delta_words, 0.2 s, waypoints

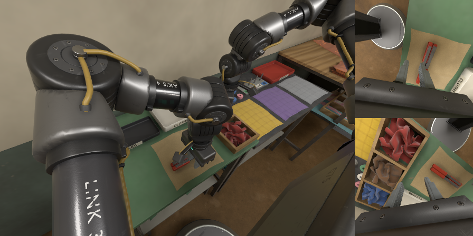R 189 450 456, 0 100 0, -19 0 -98, 52. L 80 506 263, 1 100 0, -53 0 85, 26. Base. Camera 615, 3 74 67, 100 -5 0

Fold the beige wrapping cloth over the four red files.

R right 5 down 19 near 27 ccw 9 close 3 L left 9 down 9 near 7 tipaway 0 B500500500
